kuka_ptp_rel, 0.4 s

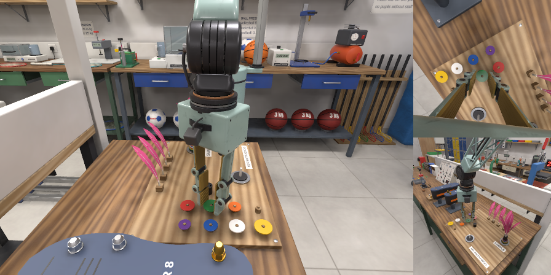R joints 4 59 73 0 47 33, 987 -72 38, 0 0 -100, -60 -80 0, 37. Torso joints 167. Camera 1383 -77 411, -89 -1 -46, -2 100 0

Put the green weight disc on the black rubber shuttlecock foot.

PTP_REL {A1 -1.05, A2 -3.83, A3 5.12, A4 0.18, A5 -0.80, A6 0.93}
GRIP(29.3)
